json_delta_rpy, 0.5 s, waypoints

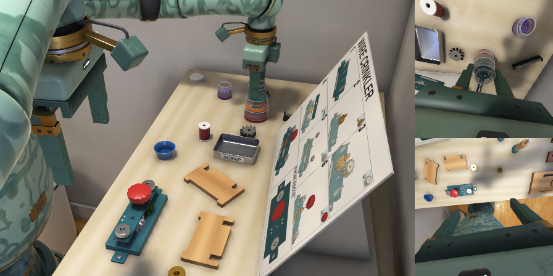R 329 -110 296, 0 0 -100, 0 -100 0, 110. L 517 411 83, 0 0 -100, 18 98 0, 45. Base. Camera 549 -513 622, -13 79 -60, 99 15 -2

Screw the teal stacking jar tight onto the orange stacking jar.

{"right": {"position": {"x": 1.9, "y": 1.7, "z": -0.5}, "rotation": {"roll": -0.1, "pitch": 0.1, "yaw": 0.0}}, "left": {"position": {"x": 1.8, "y": 1.4, "z": -1.5}, "rotation": {"roll": 0.0, "pitch": 0.1, "yaw": 0.1}, "grip": 0.32}, "base": {"forward": -0.1, "left": 0.0, "turn_left": 0.0}}
